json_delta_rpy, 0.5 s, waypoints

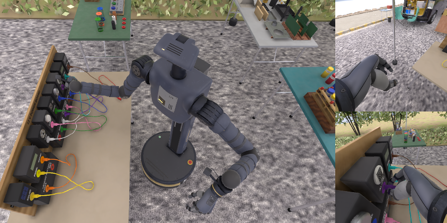R 362 -692 990, 42 -54 -73, -78 -62 1, 1, tips 11 36 124, 17 59 127, 6 45 63, -10 43 56, -22 41 51. L 398 397 1115, 19 -50 -85, -94 -35 0, 14, tips 15 -26 125, 15 -67 125, 7 -43 74, -10 -40 66, -21 -39 60. Base. Camera 624 394 2057, -46 -34 -82, -66 75 6

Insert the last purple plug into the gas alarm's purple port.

{"right": {"position": {"x": 11.6, "y": -3.2, "z": -2.7}, "rotation": {"roll": 0.0, "pitch": -0.3, "yaw": 0.7}, "grip": 0.00, "thumb": {"thumb_x": 3.8, "thumb_y": 17.3, "thumb_z": -6.6}, "index": {"index_x": 2.5, "index_y": -22.8, "index_z": -8.8}, "middle": {"middle_x": 0.0, "middle_y": 0.0, "middle_z": -0.1}, "ring": {"ring_x": -0.1, "ring_y": 0.1, "ring_z": -0.1}, "little": {"little_x": 0.3, "little_y": 0.0, "little_z": -0.1}}, "left": {"position": {"x": 3.6, "y": -2.2, "z": -0.6}, "rotation": {"roll": 0.1, "pitch": 0.2, "yaw": 0.0}, "thumb": {"thumb_x": 0.2, "thumb_y": 0.1, "thumb_z": -0.1}, "index": {"index_x": 0.2, "index_y": 0.1, "index_z": 0.1}, "middle": {"middle_x": -0.1, "middle_y": -0.1, "middle_z": 0.2}, "ring": {"ring_x": 0.0, "ring_y": 0.1, "ring_z": 0.0}, "little": {"little_x": 0.6, "little_y": 0.3, "little_z": -0.8}}, "base": {"forward": 0.1, "left": 0.0, "turn_left": 0.0}}
